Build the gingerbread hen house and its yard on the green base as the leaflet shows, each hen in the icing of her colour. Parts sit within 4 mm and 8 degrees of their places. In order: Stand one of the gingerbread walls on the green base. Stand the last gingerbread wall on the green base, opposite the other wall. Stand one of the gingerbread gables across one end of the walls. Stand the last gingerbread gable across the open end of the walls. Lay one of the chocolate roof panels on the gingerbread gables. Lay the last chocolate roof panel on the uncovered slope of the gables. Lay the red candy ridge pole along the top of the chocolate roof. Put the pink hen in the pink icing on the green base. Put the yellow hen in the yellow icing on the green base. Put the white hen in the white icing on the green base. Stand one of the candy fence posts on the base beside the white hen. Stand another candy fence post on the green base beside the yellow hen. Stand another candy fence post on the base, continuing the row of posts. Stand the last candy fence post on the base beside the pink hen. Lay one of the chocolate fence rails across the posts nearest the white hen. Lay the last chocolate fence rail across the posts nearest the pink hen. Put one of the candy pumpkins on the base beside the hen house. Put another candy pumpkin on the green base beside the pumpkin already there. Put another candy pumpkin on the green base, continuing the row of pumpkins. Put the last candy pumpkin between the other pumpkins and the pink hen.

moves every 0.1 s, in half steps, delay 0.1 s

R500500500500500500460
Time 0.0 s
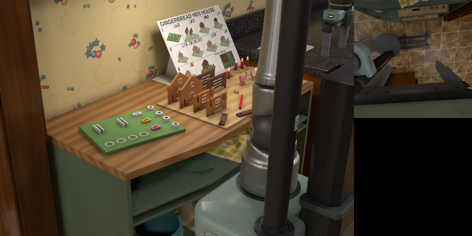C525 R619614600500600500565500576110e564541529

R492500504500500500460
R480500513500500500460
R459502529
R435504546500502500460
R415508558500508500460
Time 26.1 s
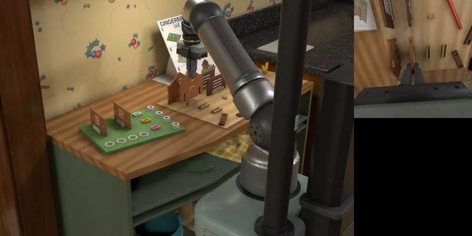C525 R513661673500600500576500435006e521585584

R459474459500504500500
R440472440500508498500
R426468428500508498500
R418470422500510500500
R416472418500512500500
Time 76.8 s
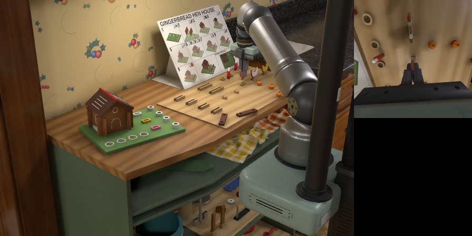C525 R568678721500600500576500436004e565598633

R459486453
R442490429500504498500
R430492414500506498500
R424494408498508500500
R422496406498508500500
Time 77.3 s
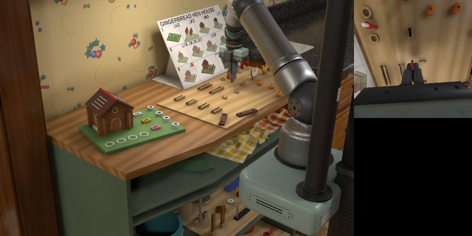C525 R551675701500600500574500432004e553581618

R422498404498508500500
R424498404500508500500e456458427
R424498406500510500500
R422498404498510500500
R422500406498508500500
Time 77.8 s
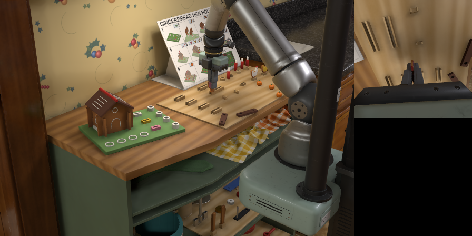C525 R529675675500600500568500426004e542569598

R422500406500508500500
R422498406500508500500
R424498406498508500500
R424500406498508500500
R422500404500508500500
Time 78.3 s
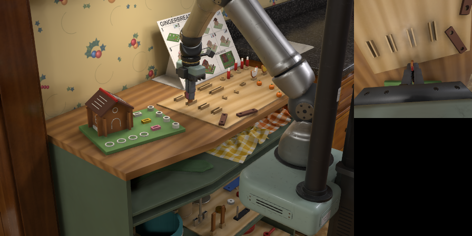C525 R508675648500600500562500421004e535564580

R422500404500508500500
R424502404500508500500
R426504408498508500500
R434506420498506500500
R446510435
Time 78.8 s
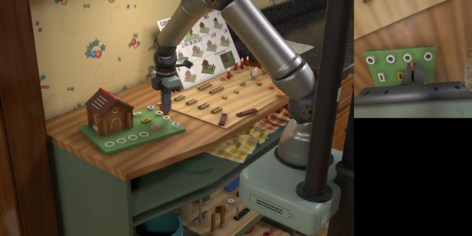C525 R487675623500600500556500417004e530563564

R463512457
R479512477
R492508492
R498502498
Re496502492
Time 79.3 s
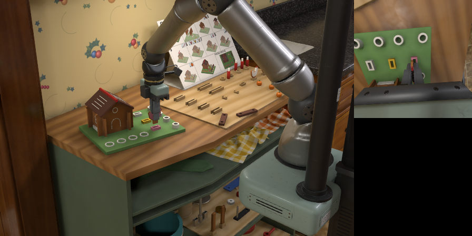C525 R482678616500600499556499417004e527564561

hold
R500500500500502500500
hold
hold
R502504496
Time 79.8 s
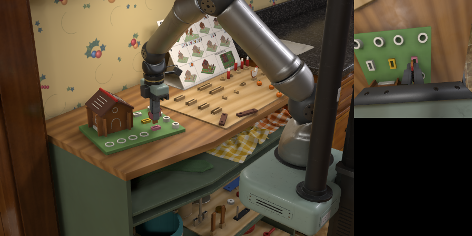C525 R482678616500600499555500416004e527565560

R504506494
R502508494
R500508498
R500510500
R500510500
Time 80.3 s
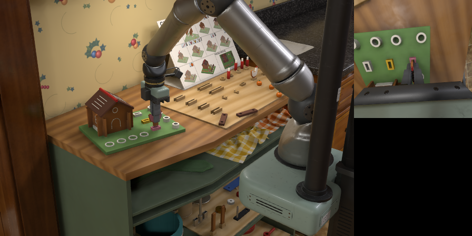C525 R482680615500600499555500416004e526565560

R500508500
hold
hold
hold
R500504500
R500510500
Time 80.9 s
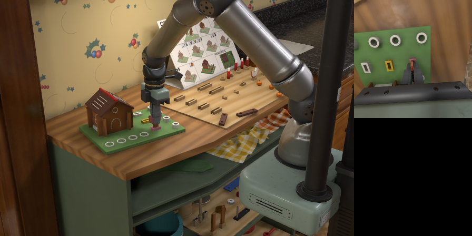C525 R482681615500600499555500416004e526566560

R500508500
R500504500502500500511
hold
R500500500500500500500
hold
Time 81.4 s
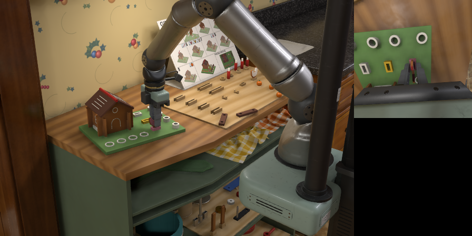C525 R482683615500600500555500416015e525566560

R500498500
R500486500
R500470500
R500450500
R500438500
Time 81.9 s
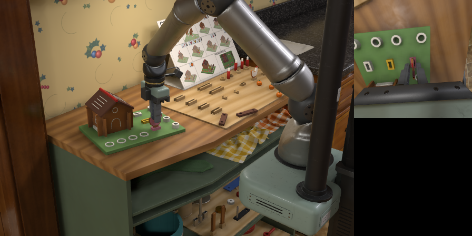C525 R482676615500600500555500416015e528563559

R500446500
R500466500
R498484500
hold
hold
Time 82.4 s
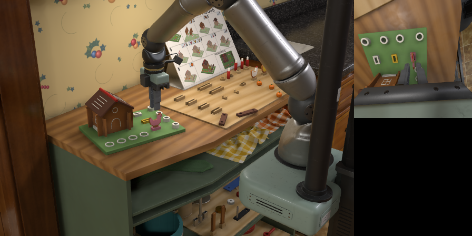C525 R482667615500600500555500416015e532560557

hold
B500498500
B500490500
B500478500
B500465500
B500455499
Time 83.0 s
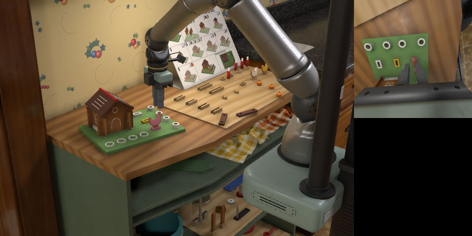C525 R488668622500600500555500416015e537560564

B500448499
B500442500
B500438500
B500436499
B500437499
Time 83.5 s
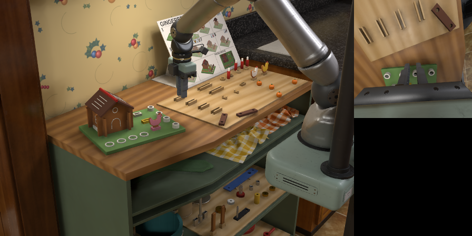C525 R509667647500600500555500416015e559560589

B500440500
B500446500
B500453500
B500461500
B500471499
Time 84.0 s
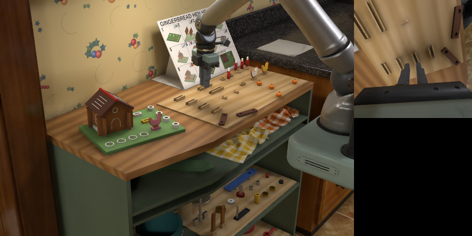C525 R528667669500600500555500416015e578560611

B500483499
B500494500
hold
hold
hold
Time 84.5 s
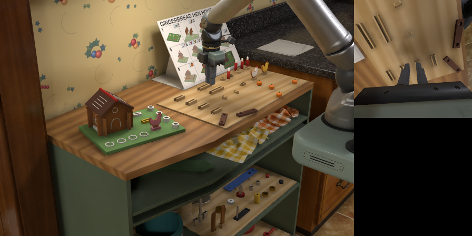C525 R531668672500600500555500416015e580560614

hold
R508494510500500500507
R519490524
R539490547500498500500
R556494569500494500500
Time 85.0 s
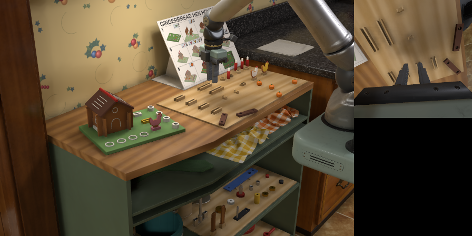C525 R536666678500600500555500417022e582559617

R566496582500492500500
R570500588500490500500
R574502592500490500500
R574502592500490500500
R574502590500490500500
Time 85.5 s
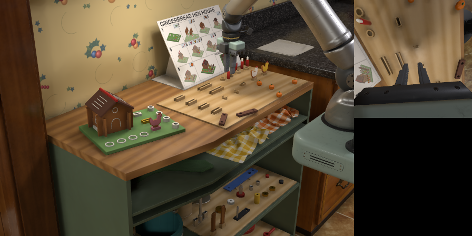C525 R556666703500600500563500422022e587560632

R572504590500490500500
R572504590500490500500
R574504592502490500500
R574504592502490500500
R574506590500488500500
